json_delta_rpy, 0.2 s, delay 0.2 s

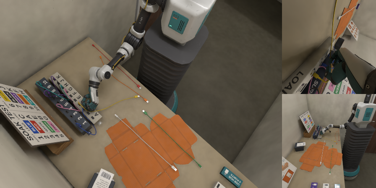R 589 -242 883, 87 -30 -39, 24 95 -20, 2, tips 18 34 107, 18 59 108, 6 44 74, -10 40 66, -21 39 59. Base. Camera 813 158 2041, -39 -13 -91, -53 84 11

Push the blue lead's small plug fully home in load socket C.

{"arm": {"position": {"x": 2.3, "y": -1.0, "z": -1.2}}}
